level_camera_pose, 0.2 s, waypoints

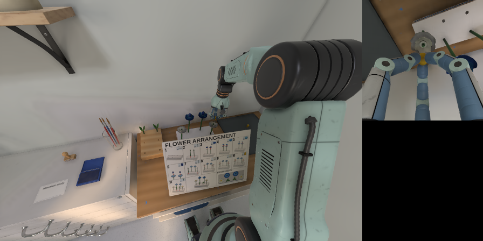R 202 493 502, 0 100 0, -80 0 59, 8, tips 0 -12 146, 11 6 147, -11 6 146. Base. Camera 1509, 0 72 69, 100 0 0
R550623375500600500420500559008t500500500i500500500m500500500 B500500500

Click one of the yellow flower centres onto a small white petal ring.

R550623376499600501419499559000t500513493i483491489m517490489
